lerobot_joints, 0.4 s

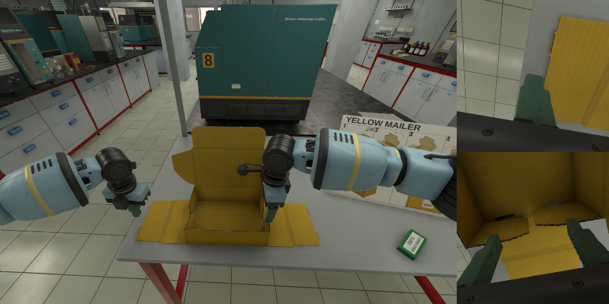R joints 108 28 -98 95 86 -80 -22, 503 -108 936, 4 1 -100, 100 0 4, 78. L joints 90 52 -81 96 76 -87 41, 501 309 888, 1 4 -100, -6 -100 -4, 0. Torso joints 461. Base. Camera 164 2 1393, 80 2 -60, 2 -100 0
{"right_j1.pos": 108.2, "right_j2.pos": 27.7, "right_j3.pos": -97.6, "right_j4.pos": 95.0, "right_j5.pos": 86.2, "right_j6.pos": -80.4, "right_j7.pos": -22.2, "right_grip.pos": 71, "left_j1.pos": 90.3, "left_j2.pos": 51.6, "left_j3.pos": -80.8, "left_j4.pos": 96.4, "left_j5.pos": 75.9, "left_j6.pos": -86.5, "left_j7.pos": 41.1, "left_grip.pos": 0, "t1.pos": 461.0, "forward.pos": 0.0, "left.pos": 0.0, "turn_left.pos": 0.0}

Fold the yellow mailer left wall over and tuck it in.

{"right_j1.pos": 107.2, "right_j2.pos": 27.5, "right_j3.pos": -98.5, "right_j4.pos": 94.4, "right_j5.pos": 85.0, "right_j6.pos": -79.4, "right_j7.pos": -22.1, "right_grip.pos": 72, "left_j1.pos": 87.7, "left_j2.pos": 49.7, "left_j3.pos": -81.5, "left_j4.pos": 93.7, "left_j5.pos": 73.7, "left_j6.pos": -83.7, "left_j7.pos": 40.3, "left_grip.pos": 0, "t1.pos": 460.1, "forward.pos": 0.0, "left.pos": 0.0, "turn_left.pos": 0.0}
